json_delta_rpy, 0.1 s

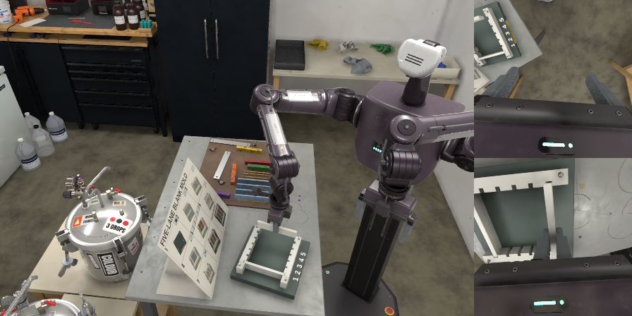R 472 -217 109, 0 -1 -100, -94 -34 0, 9. L 512 124 403, 0 0 -100, 0 100 0, 110. Base. Camera 1259 277 1162, -59 -51 -62, -65 76 -1

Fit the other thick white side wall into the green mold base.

{"right": {"position": {"x": 0.1, "y": -0.1, "z": -4.1}, "grip": 0.00}, "left": {"position": {"x": -0.2, "y": -0.5, "z": 0.1}}}
